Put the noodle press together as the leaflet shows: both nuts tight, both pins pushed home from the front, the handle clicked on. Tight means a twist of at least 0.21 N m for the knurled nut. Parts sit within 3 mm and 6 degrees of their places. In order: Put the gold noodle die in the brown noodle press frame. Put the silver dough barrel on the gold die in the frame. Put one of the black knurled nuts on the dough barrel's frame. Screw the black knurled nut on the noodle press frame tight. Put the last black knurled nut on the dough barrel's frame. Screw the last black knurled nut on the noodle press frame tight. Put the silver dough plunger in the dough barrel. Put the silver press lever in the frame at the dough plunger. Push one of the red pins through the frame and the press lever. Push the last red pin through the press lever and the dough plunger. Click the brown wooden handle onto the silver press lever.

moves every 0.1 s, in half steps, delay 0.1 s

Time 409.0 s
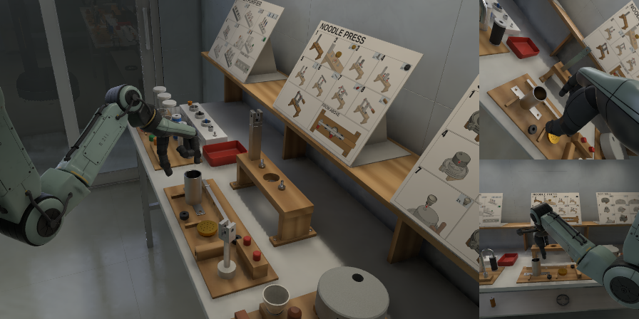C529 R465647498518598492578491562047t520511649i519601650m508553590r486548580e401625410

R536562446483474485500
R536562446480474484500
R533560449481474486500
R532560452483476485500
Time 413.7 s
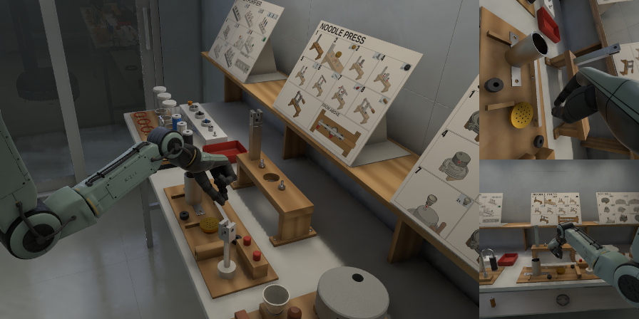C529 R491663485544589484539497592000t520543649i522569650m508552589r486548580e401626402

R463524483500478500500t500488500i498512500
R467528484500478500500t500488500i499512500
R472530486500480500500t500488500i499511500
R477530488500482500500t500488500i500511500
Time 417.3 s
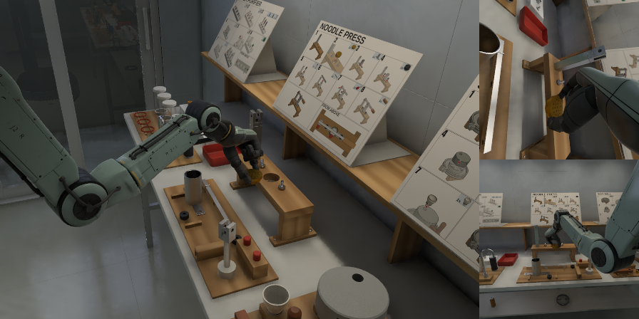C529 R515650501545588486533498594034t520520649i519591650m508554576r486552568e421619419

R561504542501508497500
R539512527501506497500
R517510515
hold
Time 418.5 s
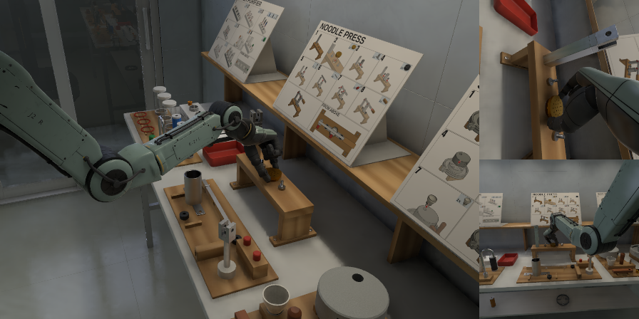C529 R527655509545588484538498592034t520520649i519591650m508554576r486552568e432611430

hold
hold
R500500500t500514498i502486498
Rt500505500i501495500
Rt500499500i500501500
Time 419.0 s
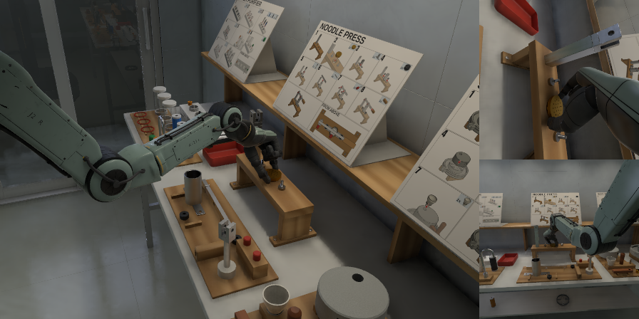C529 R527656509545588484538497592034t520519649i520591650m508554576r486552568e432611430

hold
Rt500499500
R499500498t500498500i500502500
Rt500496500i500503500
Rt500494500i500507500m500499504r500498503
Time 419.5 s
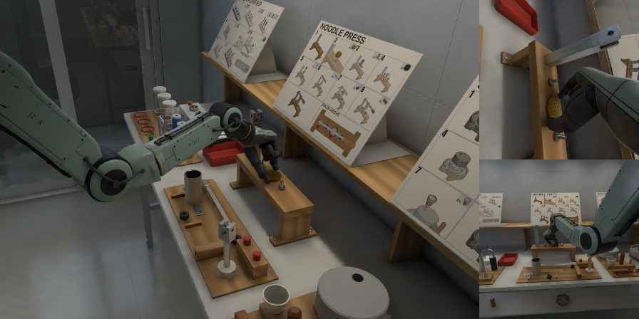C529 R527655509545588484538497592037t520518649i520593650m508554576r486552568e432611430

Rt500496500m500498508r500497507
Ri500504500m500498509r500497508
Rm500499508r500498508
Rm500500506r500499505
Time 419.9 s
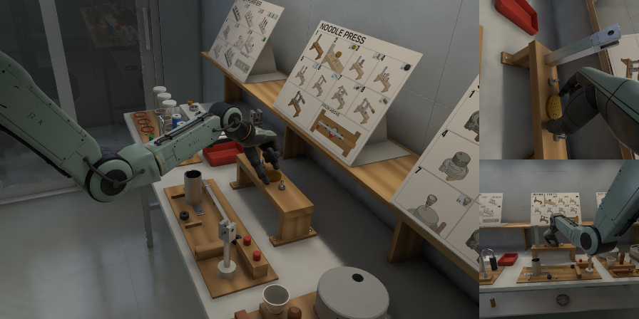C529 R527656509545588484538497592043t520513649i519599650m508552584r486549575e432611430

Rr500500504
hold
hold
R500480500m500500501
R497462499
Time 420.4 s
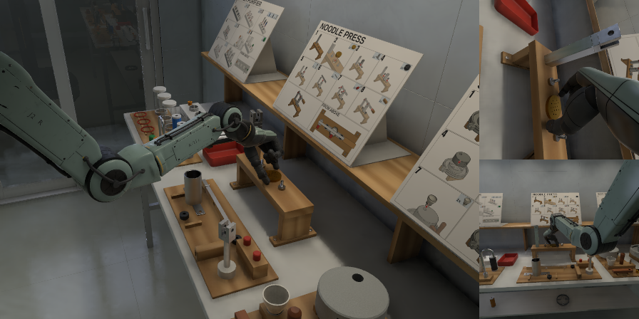C529 R527656509545588484538497592044t520513649i519599650m508552589r486549580e432611430

R491460499
R486470497498498501500
R488484498
hold
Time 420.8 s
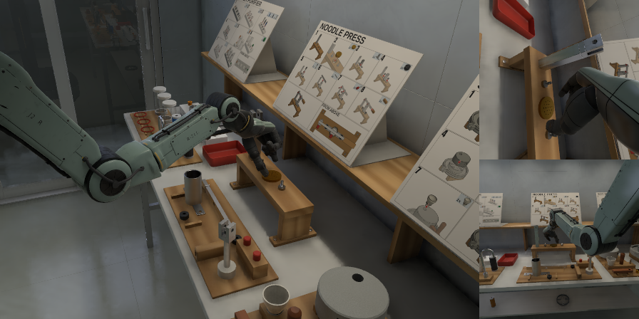C529 R525648509545588484538497593044t520513649i519599650m508552590r486549580e431611430

R500500500
hold
hold
Rt500497501i501504501m500500505
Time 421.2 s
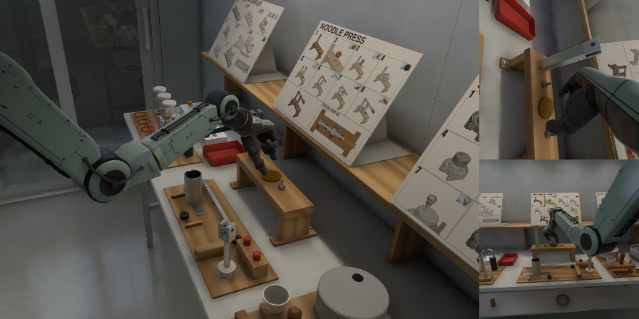C529 R525647509545588484538498593044t520513649i519599650m508552590r486549580e431612430

Rt500489501i504512501m499503524
Rt500481500i507517501m498528549
Rt500479498i507520498m499564552
Rt500484498i507514498m501562535
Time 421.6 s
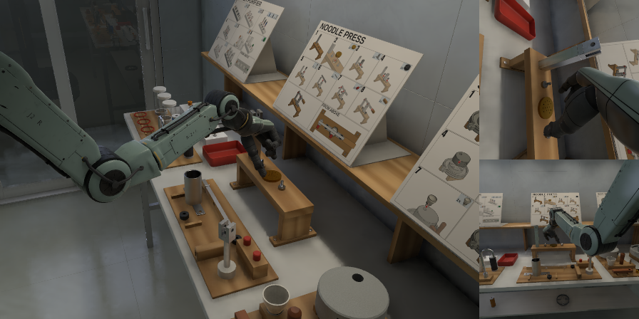C529 R525647509545588484538498593071t519499650i525614651m506564628r486549580e431612430

Ri505508498m502543512
Rm502521501
Ri501501500
Rt500503501i500499500m500501499
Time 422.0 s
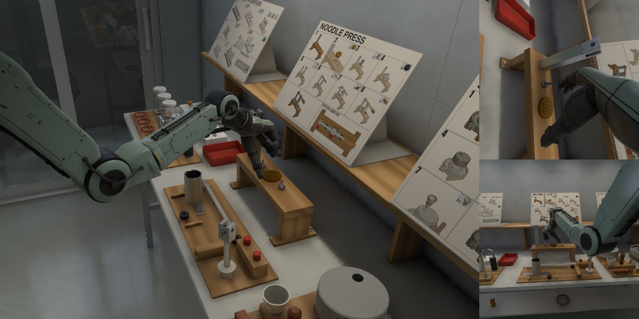C529 R525647509545588484538498593115t519487647i531625649m508622650r486549580e431612430

R486490497t500509502i500493501m500493500
R465474493t500512501i500490501m500489500
R435464486500498500500t500513500i500489500m500489500
R413462478500496500500t500510500i500489500m500489500
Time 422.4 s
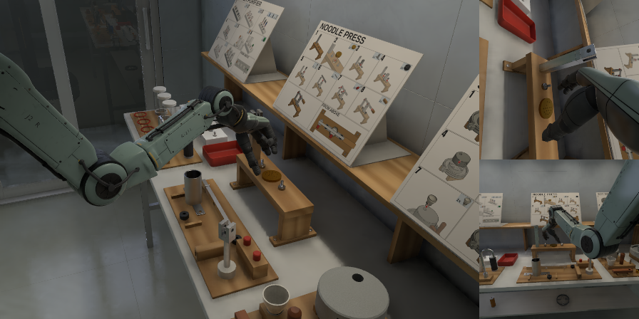C529 R520644508545588484537498593100t520497649i530617650m508616650r486549580e429613429

R399466475498496501500t500509500i500489500m500489500
R397472476i500489500m500490500
R395478477498498501500t500505500i500495500m500495500
R393482478498496501500t500504500i500496500m500497500
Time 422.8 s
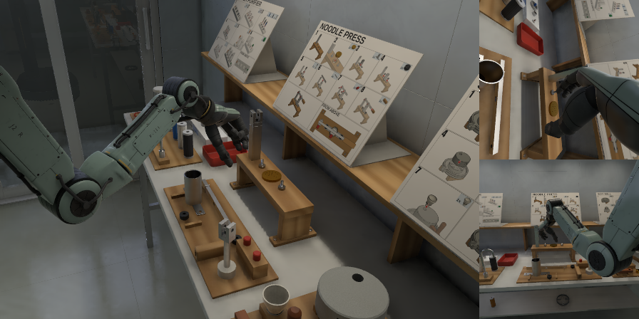C529 R497636503546588486535497594076t520507649i530603650m508603650r486549580e417619421

R391484479496496502500
R389488479t500499500i500499500
R389494484498498501500t500505500i500497500m500496500r500500499
R391500487498496501500t500501500i501500500m500499500r500499500
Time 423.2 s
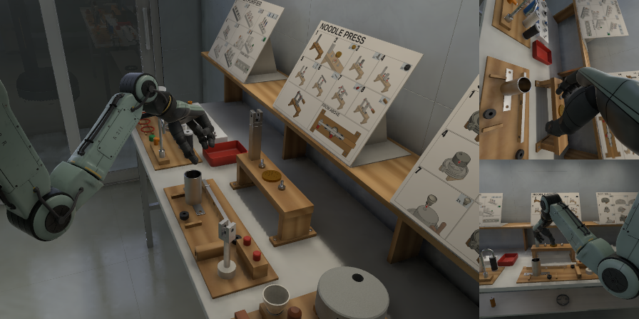C529 R473633498547587486532498595072t520510649i530601650m508601650r486549580e405624413

R395514499t500503500i500498500m500498500r500499500
R401532513496496502500t500499500i500501500m500502500r500500501
R439552535
R495568554499496503500
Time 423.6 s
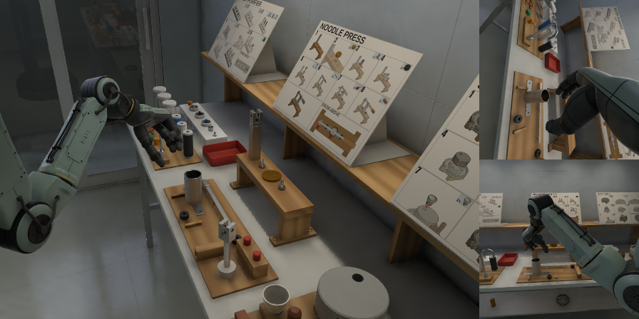C529 R451637500548587486529499596069t520512649i531600650m508600650r486548580e397626405

R539572562
R561566557501496502500
R560554544
R547540530502496499500
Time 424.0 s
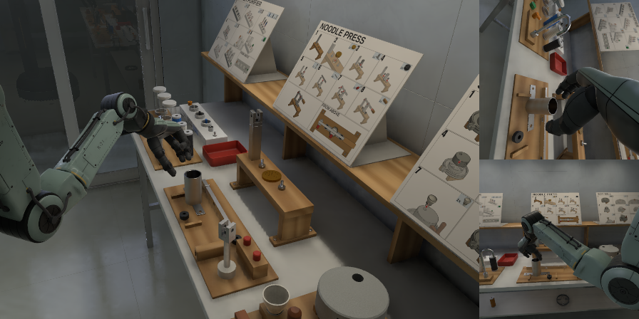C529 R460652512547587486527501596070t520511649i531600650m508601650r486548580e400624411

R530524515
R512510503
R504502500
hold
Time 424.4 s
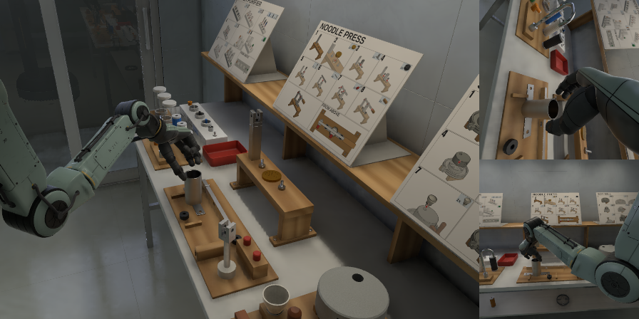C529 R465657515547587487526500597070t520511649i531600650m508601650r486548580e402624415

hold
R502510499
R506526500
R510536498t500503500i500496500m500496500
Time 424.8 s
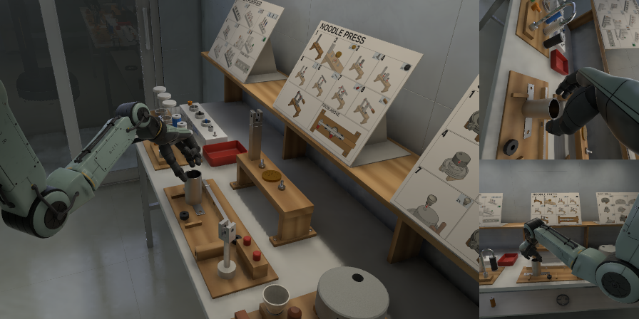C529 R466659515547587487526500597070t520511649i531600650m508601650r486548580e402624414

R510538498t500504500i500495500m500495500
R506526498t500504500m500495500
R502510499t500504500i500495500m500495500
Rt500504500i500495500m500495500
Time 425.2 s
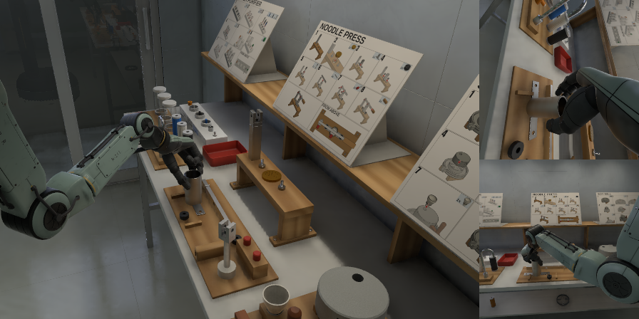C529 R467665515547587487526500597062t520515649i531596650m508596650r486548580e402624414

Ri500495500m500495500
Rt500504500i500495500m500495500
Rt500504500i500495500m500495500
Rt500504500i500495500m500495500
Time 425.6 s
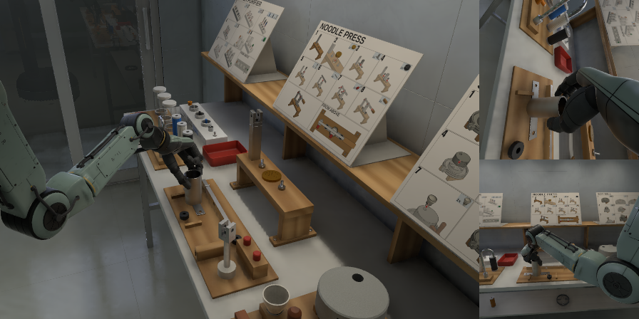C529 R467665515547587488526500597052t520519649i531590650m508590650r486548580e402624414

Rt500505500i500500499m500499500
Rt500507499i500496499m500496499r500500499
Rt501520496i499490498m500491497r500500496
Rt502531492i498484497m500485495
R506484500t503532491i498483496m499484494r500500496
R513458499t503533491i498482496m499482494r500500497
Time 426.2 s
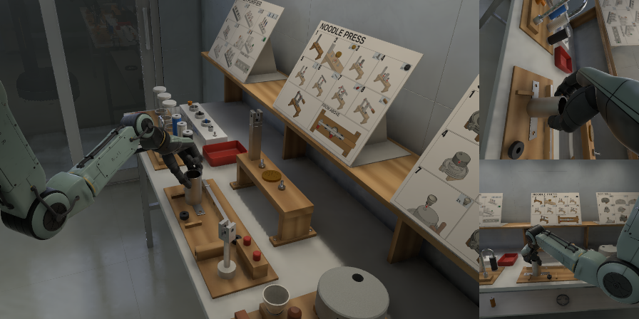C529 R467665515547587487526500597046t520523649i531588650m508588650r486548577e402624413

R536436498r500500497
R563426495r500500497
R584426493t501533491m500483495r500501497
R590434492
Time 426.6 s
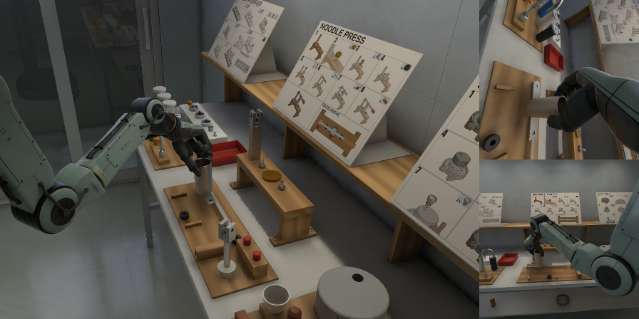C529 R478652514547587488526500597045t521523649i531587650m507587650r486549573e406623417

R592440492r500501497
R594442491
R596444490r500501497
R596446490
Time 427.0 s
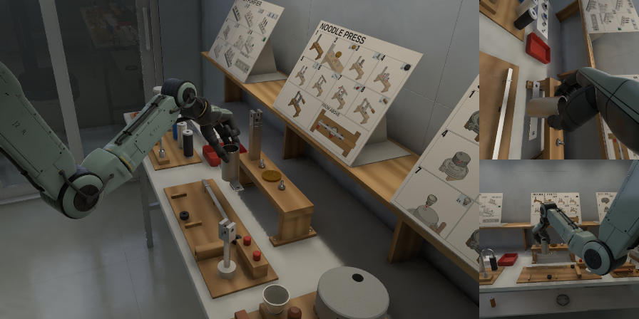C529 R499639512547587488526500597045t521523649i531587650m508587650r486550570e417618424

R596450490
R596456490t500533491r500501499
R583470491
R564486493
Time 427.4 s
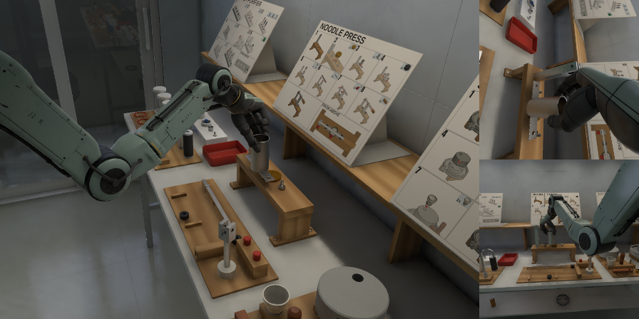C529 R520630510547587487526500597045t521523649i531587650m508587650r486551568e431611431

R537496495
hold
R498496501
hold
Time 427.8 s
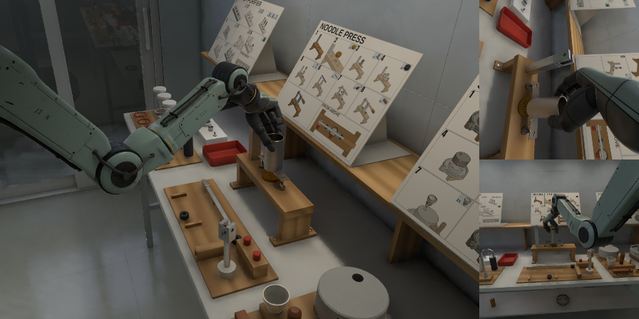C529 R527630509547587487526500597045t520523649i531587650m508587650r486551568e437608432

hold
hold
R498500501501498502500
R496502502502496504500
R498502501
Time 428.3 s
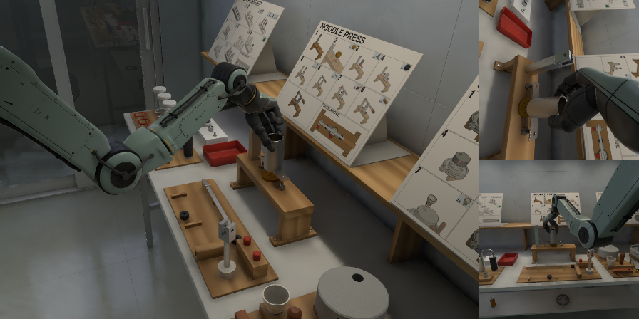C529 R527630509547588488525500597045t520523649i531587650m508587650r486551568e437608432

R500502500
R499502498
R499504498
R497506499
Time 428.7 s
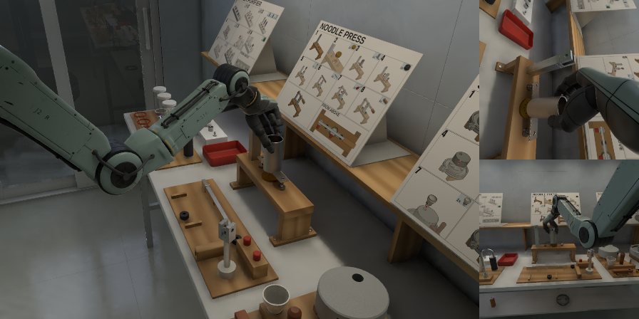C529 R527631509546588489524500597045t520523649i531587650m508587650r486551568e437608432

R497506499
R498502501
R500498500
hold
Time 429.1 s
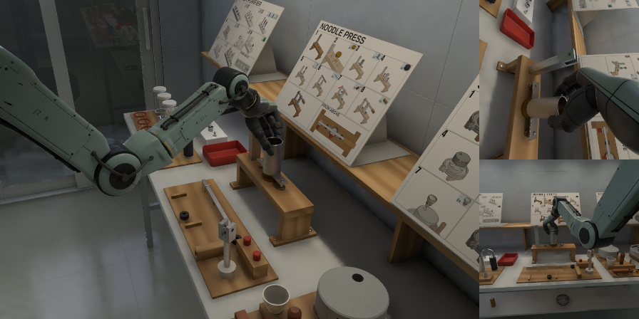C529 R527633509546588489524500597045t520523649i531587650m508587650r486551568e436608431

hold
hold
hold
R497496499
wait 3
R499510498
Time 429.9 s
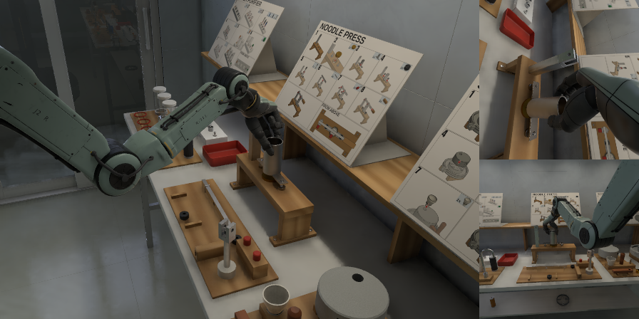C529 R527633509546588489524500597045t520523649i531587650m508587650r486551568e436608431

R497522499
R497516499
hold
hold
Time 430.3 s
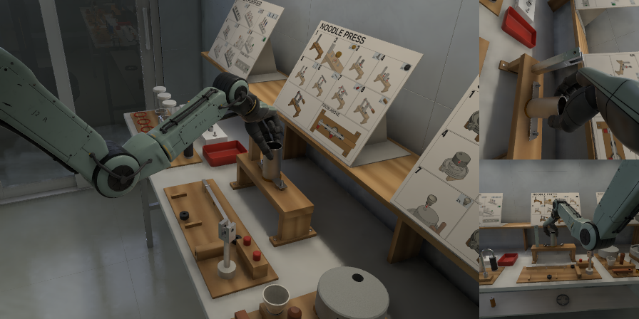C529 R527636509546588489524500597045t520523649i531587650m508587650r486551568e436609431

R500500500t500525495i499487498m500487496
Rt500509499i499495500m500495499
Rt501500500i500501500m500501500
Rt500499500
Ri500501500m500501500
Ri500501500
Rt500498500i500503500m500503500
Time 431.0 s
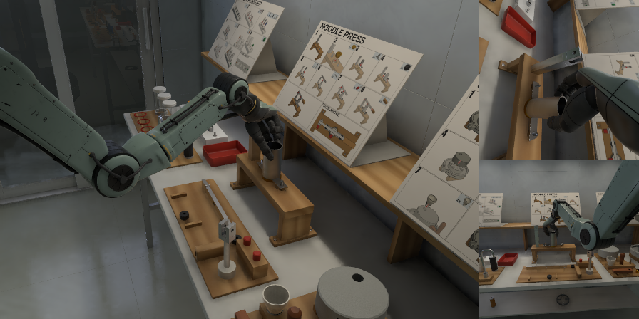C529 R527636509546588489524499597050t520520649i531589650m508590650r486551568e436609431

Rt500494499i500507499m500507499r500499503
Rt500491499i500510500m500511499r500498507
Rt500494500i500507500m500507500r500497508
Rm500503500r500498508
Rr500499505
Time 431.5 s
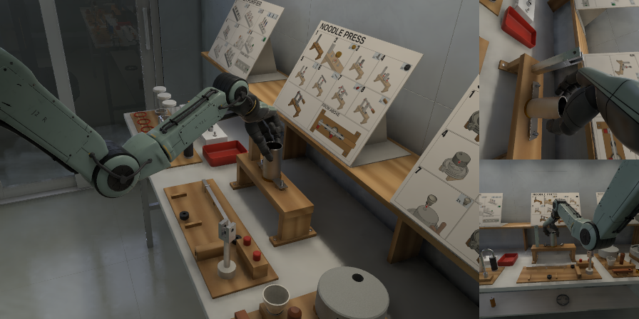C529 R527636509546588489524499597067t520513648i531599650m508599650r486549574e436609431

Rt500501500r500500503
Rr500500502
hold
hold
R494472500
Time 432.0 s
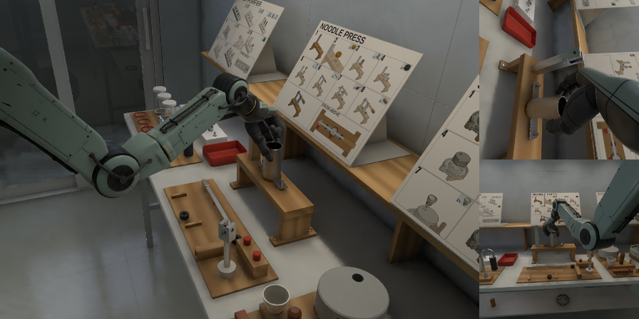C529 R527636509546588489524499597067t520513649i531599650m508599650r486548580e436609431

R482450499501502502500
R455462491504510509500
R427490481506516515500
R416516477507518517500
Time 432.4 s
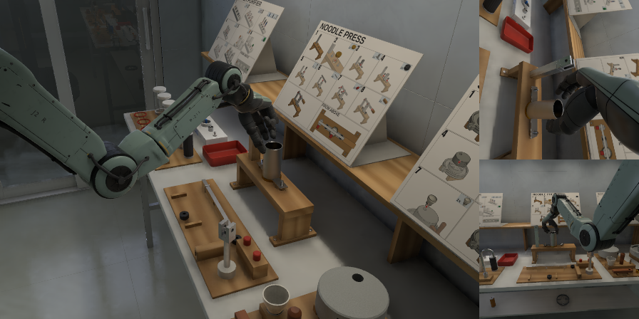C529 R519629508542590489529498596067t520513649i531599650m508599650r486548580e434610431

R420536475506518515500
R436538481505516513500
R457530486504512509500
R477516492
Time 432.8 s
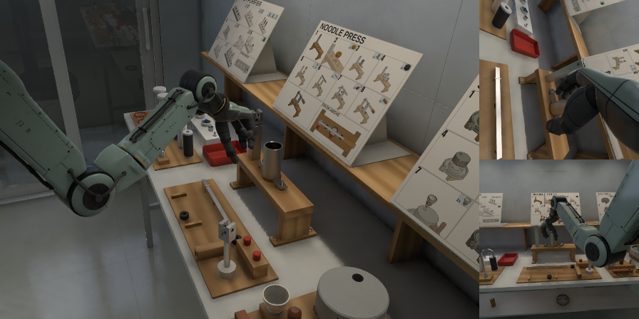C529 R503636503531594490541497591067t520513649i531599650m508599650r486548580e424616424

hold
hold
hold
hold
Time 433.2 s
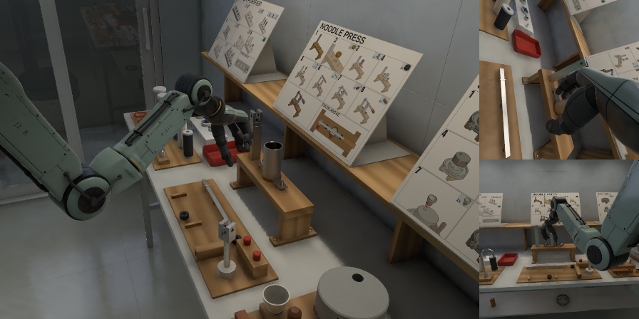C529 R501637503530595489542497591067t520513649i531599650m508599650r486548580e421618423

hold
R501500502
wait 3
Rt500499500i499501500m500499500
Rt500494501i497508501m499488497
Rt500485501i494516501m499465477
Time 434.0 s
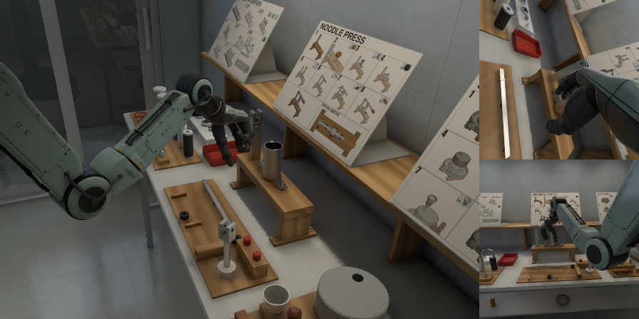C529 R502637503530595489542497591067t520513649i531599650m508599650r486548580e422618423

Rt500478499i491522499m499457454
Rt500480498i493515498m501469447
Ri497510498m501487465
Ri497504499m501499486
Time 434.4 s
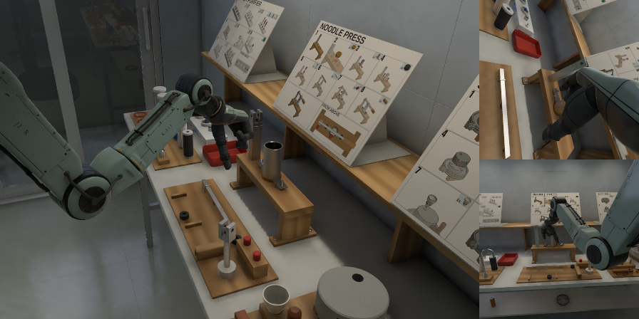C529 R502637503530595489542497591077t520492649i522621650m507555607r486548580e422618423

Rm500499495
hold
R490508496502502504500t500507501i499498501
R472520490505506507500t500511501i500495501
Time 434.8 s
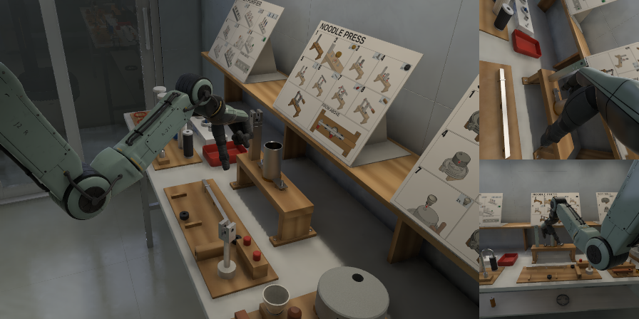C529 R502637503530595489542497591082t520487647i520623649m508553591r486548580e422618423

R460530487505510507500t500512501i500492501
R454534484504512509500t500511500i500490500
R452536483504512509500t500510500i500490500
R452538483506512508500t500511500i500490500
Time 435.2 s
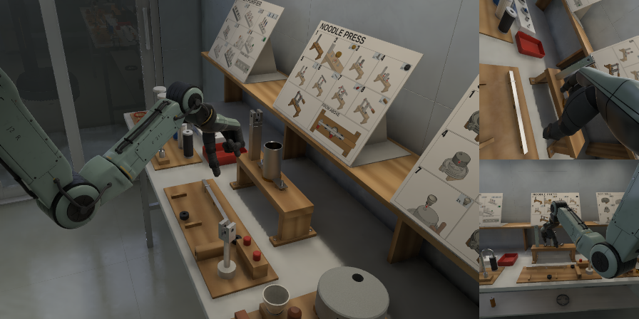C529 R493643500524597491548497588064t520500649i520615650m508552590r486548580e416620418

R454538484506512510500t500511500i500490500
R454538484505510511500t500511500i500489500
R454538484505510511500t500510500i500489500
R454540484506512508500t500509500i500489500
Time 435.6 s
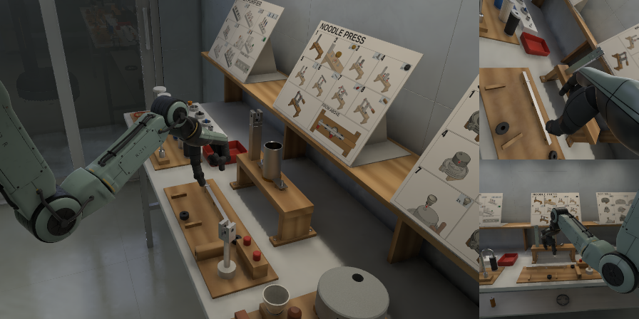C529 R483652497516598493556497583045t520513649i520602650m508552590r486548580e408624411

R456540484506512508500t500509500i500489500
R456542484505512511500t500499500i500498500
R457544486505512511500t500506499i501491499m500500498r500500499
R460546487505512511500t500499500i500499500m500500499r500501500
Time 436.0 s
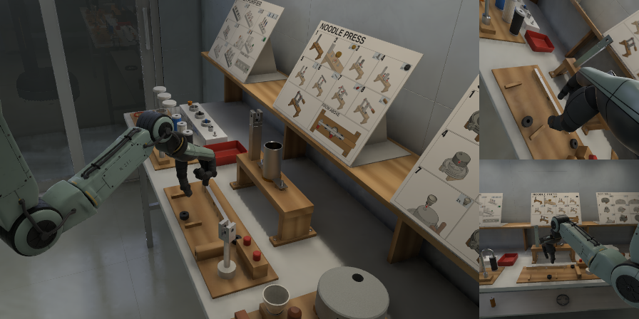C529 R472661493508600496564498577029t520523649i520590650m508552590r486548580e401625404

R465544489506510508500t500504500i500495500
R474542489505508507500t500499500i499501500m500500501r500500501
R484532494502506506500t501513498i501487498m500500499r500500498
R492516497502504504500t500501500i500499500m500500501r500499500
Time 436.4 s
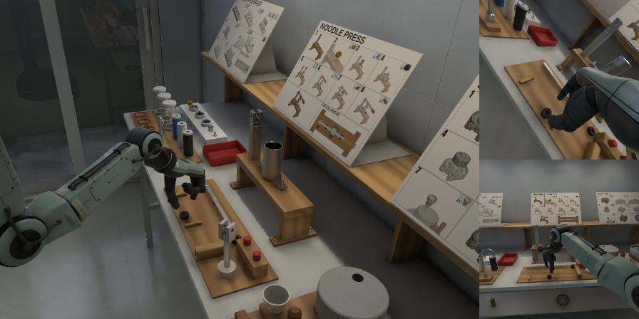C529 R464671491502600499570499572026t520524649i520587650m508552589r486549580e396626397

Rt500502500i500498500
Ri499505501r500500501
hold
R502508499
